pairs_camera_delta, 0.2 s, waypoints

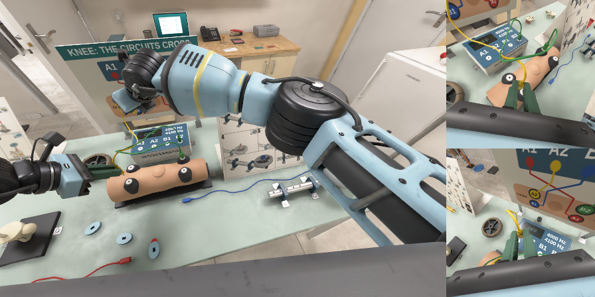R -277 -128 499, -58 13 81, 59 -62 52, 12. L -311 63 460, 47 3 88, 76 50 -42, 12. Base. Head -5 50. Camera 558, 0 -64 -77

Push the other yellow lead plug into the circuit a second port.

R: position x=+1 y=+19 z=+22 grip=-12 | L: position x=-1 y=-6 z=+7 grip=-12 | base forward=+0 left=+0 turn_left=+0.0
